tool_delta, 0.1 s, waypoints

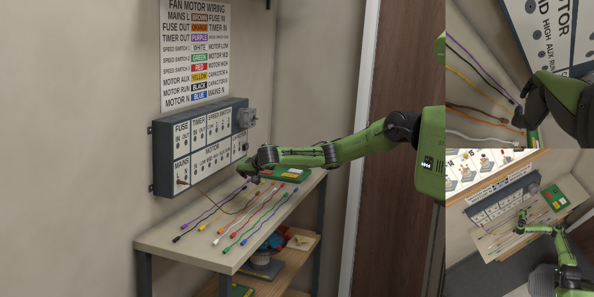R 118 571 1691, 21 81 55, -75 -23 62, 11, tips 17 29 106, 18 66 108, 6 44 74, -10 40 66. Base. Camera 647, 1 25 97, 100 -2 0

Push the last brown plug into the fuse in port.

R471498541492468468501t499499500i500499500m500499500r500500500 B500500500
